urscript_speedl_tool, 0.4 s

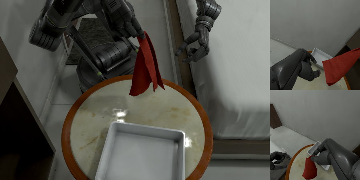R 19 383 567, 52 85 12, 23 0 -97, 0, tips 15 40 126, 16 53 126, 6 45 63, -10 43 56, -22 42 51. L 170 522 631, -78 50 -38, -44 -1 90, 14, tips 15 -26 124, 15 -67 125, 6 -43 74, -10 -40 66, -22 -39 59. Camera 1274, 0 74 67, 100 0 0

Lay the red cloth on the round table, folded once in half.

speedl(in_tool([0.000, -0.005, 0.000, 0.16, 0.01, -0.25]), a=5) # right
rq_move(255) # right
set_thumb([0.000, 0.000, 0.000]) # right
set_index([0.000, 0.000, 0.000]) # right
set_middle([0.000, 0.000, 0.000]) # right
set_ring([0.000, 0.000, 0.000]) # right
set_little([0.000, 0.000, 0.000]) # right
speedl(in_tool([-0.007, 0.016, 0.012, -0.13, 0.04, 0.04]), a=5) # left
rq_move(233) # left
set_thumb([0.001, -0.013, -0.001]) # left
set_index([0.000, 0.010, 0.000]) # left
set_middle([0.000, 0.000, 0.000]) # left
set_ring([0.000, 0.000, 0.000]) # left
set_little([0.000, 0.000, 0.000]) # left
